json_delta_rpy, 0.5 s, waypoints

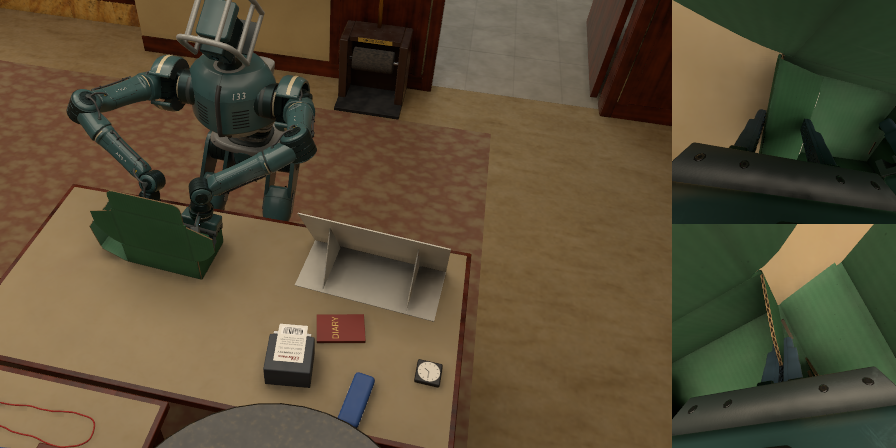R 523 -133 25, 42 -14 -89, -29 -96 2, 2. L 515 70 66, 11 -6 -99, -3 -100 6, 50. Base. Camera 1648 741 1470, -68 -16 -72, -25 97 2

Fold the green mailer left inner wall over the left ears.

{"right": {"position": {"x": -1.1, "y": 0.2, "z": -7.8}, "rotation": {"roll": -0.2, "pitch": -1.5, "yaw": 0.0}, "grip": 0.00}, "left": {"position": {"x": 5.2, "y": 6.3, "z": -35.2}, "rotation": {"roll": 4.4, "pitch": -7.4, "yaw": -0.3}, "grip": 0.29}}
